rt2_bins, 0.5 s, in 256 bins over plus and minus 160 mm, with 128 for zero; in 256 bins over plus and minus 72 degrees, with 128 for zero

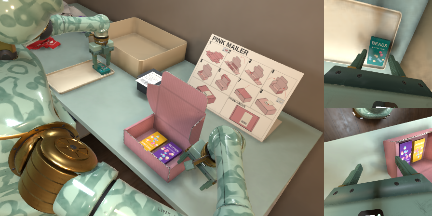R 465 -236 64, -4 34 -94, -13 93 34, 94. L 570 522 36, -1 1 -100, 100 8 -1, 62. Base. Camera 9 -545 733, 54 57 -62, 78 -62 10

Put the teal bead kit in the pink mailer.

0 128 128 128 128 128 128 38 128 128 118 128 128 128 111 128 128 128
